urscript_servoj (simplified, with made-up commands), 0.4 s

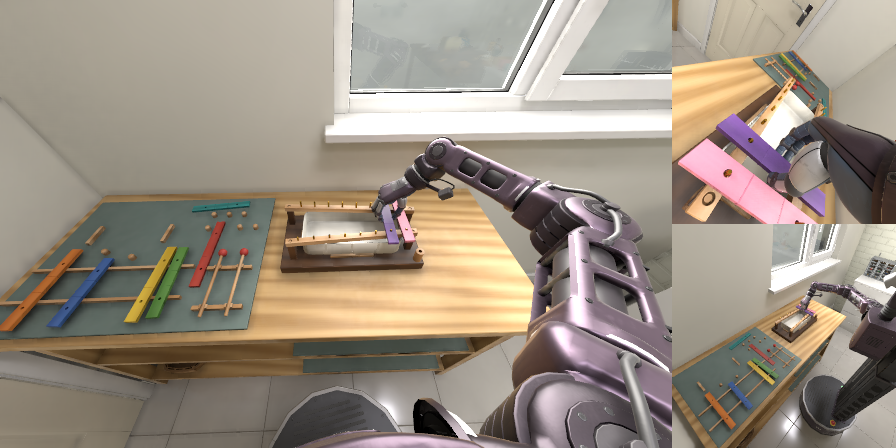R joints 77 58 -79 78 116 -71 -66, 515 -253 113, 0 0 -100, 18 98 0, 21, tips 13 22 105, 20 56 105, 5 56 105, -8 36 47, -18 35 43. Torso joints 608. Base. Head -13 47. Camera 129 -21 549, 66 -15 -73, -22 -97 0
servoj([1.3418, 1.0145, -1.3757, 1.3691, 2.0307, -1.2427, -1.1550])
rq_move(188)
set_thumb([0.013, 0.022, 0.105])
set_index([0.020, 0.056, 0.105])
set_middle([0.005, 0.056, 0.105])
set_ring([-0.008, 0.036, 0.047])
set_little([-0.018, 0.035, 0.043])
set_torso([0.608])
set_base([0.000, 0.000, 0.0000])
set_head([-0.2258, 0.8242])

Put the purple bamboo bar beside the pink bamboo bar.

servoj([1.3436, 1.0105, -1.3762, 1.3709, 2.0279, -1.2419, -1.1480])
rq_move(182)
set_thumb([0.013, 0.020, 0.104])
set_index([0.020, 0.059, 0.105])
set_middle([0.005, 0.058, 0.105])
set_ring([-0.008, 0.035, 0.048])
set_base([0.000, 0.000, 0.0001])
set_head([-0.2246, 0.8242])
